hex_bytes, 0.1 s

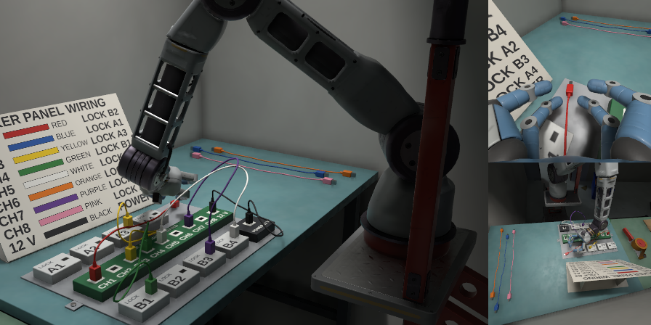R -171 474 1235, 8 51 86, 99 0 -10, 46, tips 18 -30 130, 18 32 130, -18 20 147, -18 -19 146. Base. Camera 533, 0 31 95, 100 -1 0

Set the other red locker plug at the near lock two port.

7FB7FC8057FF7F7814A22800800800800800800800800800800800800800800800
